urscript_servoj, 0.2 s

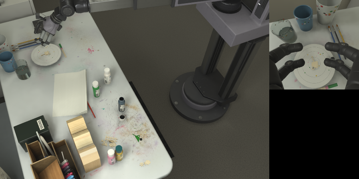R joints 12 173 195 0 -45 90, 1051 -205 137, 69 -14 -71, -20 -98 0, 39, tips 18 -28 131, 18 28 131, -18 28 131, -18 -27 131. Torso joints 722. Camera 1088 977 1214, -27 -52 -81, -91 42 3
servoj([0.2027, 0.173, 0.195, 0.0011, -0.7880, 1.5681])
rq_move(175)
set_thumb([0.018, -0.028, 0.131])
set_index([0.018, 0.028, 0.131])
set_middle([-0.018, 0.028, 0.131])
set_ring([-0.018, -0.027, 0.131])
set_torso([0.722])

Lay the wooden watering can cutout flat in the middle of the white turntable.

halt
